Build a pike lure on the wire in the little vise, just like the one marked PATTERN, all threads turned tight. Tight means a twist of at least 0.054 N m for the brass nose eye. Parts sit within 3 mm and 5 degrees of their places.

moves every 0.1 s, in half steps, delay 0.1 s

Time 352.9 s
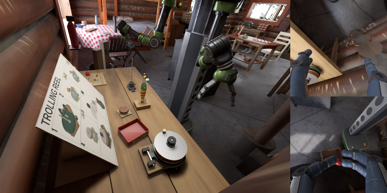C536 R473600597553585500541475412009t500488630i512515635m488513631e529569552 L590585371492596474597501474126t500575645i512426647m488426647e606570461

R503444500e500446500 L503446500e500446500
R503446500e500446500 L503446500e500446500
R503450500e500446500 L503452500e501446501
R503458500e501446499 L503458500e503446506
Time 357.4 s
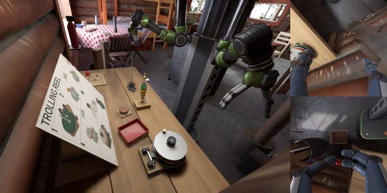C536 R480574539501597523560518422009t500488630i512515635m488513631e572551516 L596571338492596474597501474126t500575645i512426647m488426647e612553430

R512464367494488523500
R511466369494488523500
R512466367493488524500
R509468367491486525500
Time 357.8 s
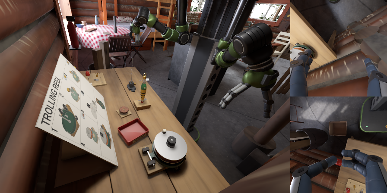C536 R482568520488597521562524425009t500488630i512515635m488513631e574550524 L596571338492596474597501474126t500575645i512426647m488426647e612553430

R509468367489486525500
R511468366486484525500
R511470366484482527500
R511472366484482527500
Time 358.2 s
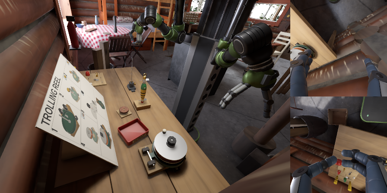C536 R483562494470594514564531430009t500488630i512515635m488513631e564551531 L596571338492596474597501474126t500575645i512426647m488426647e612553430

R511474366481480527500
R511474366479480527500
R511476366476478527500
R511478366473476527500
